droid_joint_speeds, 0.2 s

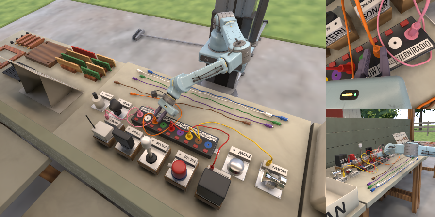R joints -34 82 -78 76 -57 -34 -34, 838 -41 62, 79 -30 -53, -35 -94 1, 24. Torso joints 448. Camera 1246 317 768, -51 -38 -77, -51 86 -9

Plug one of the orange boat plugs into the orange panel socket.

[-0.01, 0.00, 0.00, 0.04, 0.05, -0.01, -0.05, 0.67, 0.000]
